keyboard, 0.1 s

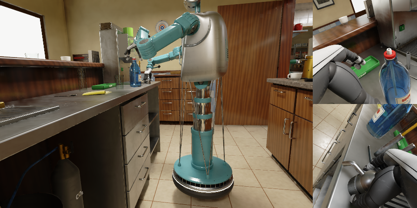R -82 106 1777, 0 100 0, -48 0 -88, 40, tips 15 18 125, 21 74 126, 4 72 125. L -163 -96 1421, 5 90 44, 93 12 -36, 96, tips 15 9 124, 21 -102 125, 4 -102 126. Base. Camera 1026, -1 18 98, 100 4 0

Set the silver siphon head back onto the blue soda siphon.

R> x1 middle 0 2 0 L> f13 i6 q3 l1 index 0 -2 0
